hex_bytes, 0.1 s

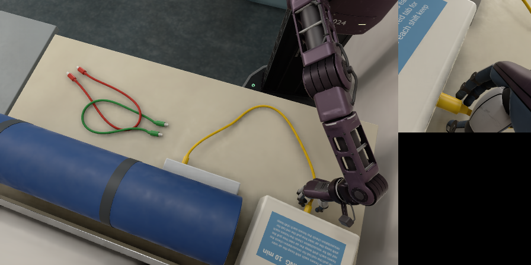R 280 838 44, 10 91 -40, -79 31 52, 27, tips 13 20 104, 20 59 105, 5 59 106, -9 34 55, -18 33 50. Base. Camera 898, -5 95 31, 100 5 0

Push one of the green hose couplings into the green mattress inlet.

80C7FE7CA8077F77E6AC2800800800800800800800800800800800800800800800800800800
